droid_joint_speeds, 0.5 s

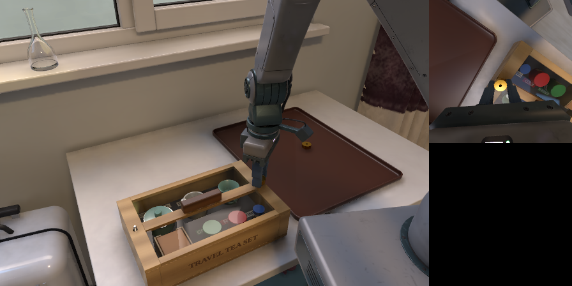R joints -70 34 -36 130 43 28 123, 352 241 103, 0 0 -100, -84 54 0, 26. Torso joints 532. Base. Camera -236 413 594, 83 -10 -55, -13 -99 -1

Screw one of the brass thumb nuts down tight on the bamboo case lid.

[-0.29, 0.15, -0.35, 0.00, 0.33, 0.18, 1.27, 0.87, 0.000, 0.000, 0.000, 0.000]
